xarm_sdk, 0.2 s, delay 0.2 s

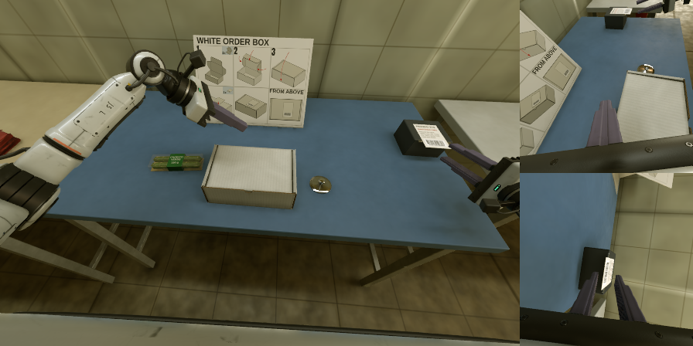R 589 -538 92, 96 15 -25, 26 -1 97, 33. L 610 79 152, 24 -66 -71, -94 -34 0, 0. Base. Head 3 52. Camera 148 4 526, 62 3 -79, 5 -100 0
right.set_servo_cartesian([588.6, -538.4, 91.8, 104.8, -2.9, 98.0])
right.set_gripper_position(221)
left.set_servo_cartesian([610.4, 78.7, 152.3, 179.9, -45.0, -69.8])
left.set_gripper_position(0)
base.move(0.0, 0.0, 0.0)
head.move(2.8, 51.7)

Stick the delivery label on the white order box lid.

right.set_servo_cartesian([586.6, -538.5, 93.8, 104.6, -2.9, 98.0])
left.set_servo_cartesian([608.5, 78.7, 154.0, 180.1, -45.1, -69.9])
base.move(-53.9, 0.0, 0.0)
